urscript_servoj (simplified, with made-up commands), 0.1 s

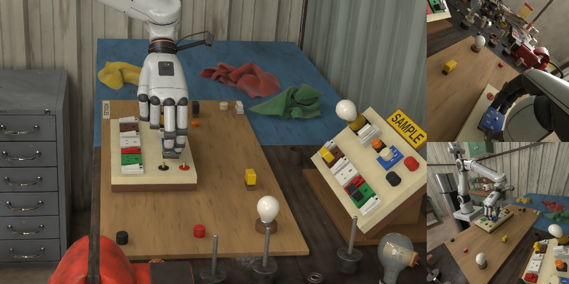R joints 4 17 98 -65 92 86, 571 -173 90, -1 0 -100, -25 -97 1, 41, tips 21 36 176, 33 98 178, 9 98 178, -15 61 79, -31 60 72. Torso joints 329. Base. Camera 56 -1556 755, 37 83 -41, 92 -38 6
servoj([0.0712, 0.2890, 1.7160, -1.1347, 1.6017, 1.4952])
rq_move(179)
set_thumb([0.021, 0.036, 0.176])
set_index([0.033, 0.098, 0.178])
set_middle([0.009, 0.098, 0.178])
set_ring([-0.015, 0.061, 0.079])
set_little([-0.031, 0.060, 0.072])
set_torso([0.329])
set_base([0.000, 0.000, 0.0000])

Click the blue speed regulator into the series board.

servoj([0.0602, 0.3105, 1.7012, -1.1620, 1.6360, 1.4835])
rq_move(206)
set_thumb([0.023, 0.054, 0.172])
set_index([0.033, 0.090, 0.176])
set_middle([0.009, 0.088, 0.175])
